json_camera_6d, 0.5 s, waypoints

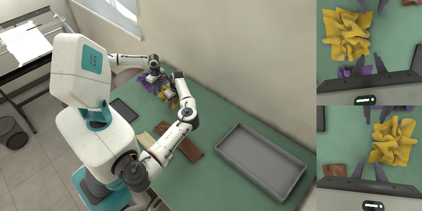R 89 -8 1288, -5 54 84, 78 -50 38, 36. L -7 -92 1370, 7 65 76, -63 62 -47, 36. Base. Camera 1025, -7 -65 -76
{"right": {"position": [0.089, -0.008, 1.288], "rotation": [-0.626, -0.672, 0.396, 0.778, -0.503, 0.377], "gripper": 0.036}, "left": {"position": [-0.007, -0.092, 1.370], "rotation": [0.774, 0.441, -0.454, -0.628, 0.621, -0.469], "gripper": 0.036}, "base": [0.000, 0.000, 0.000]}

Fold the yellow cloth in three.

{"right": {"position": [0.097, -0.003, 1.309], "rotation": [-0.599, -0.687, 0.411, 0.800, -0.483, 0.357], "gripper": 0.033}, "left": {"position": [0.007, -0.085, 1.389], "rotation": [0.815, 0.401, -0.417, -0.574, 0.652, -0.495], "gripper": 0.036}, "base": [0.000, 0.000, 0.000]}
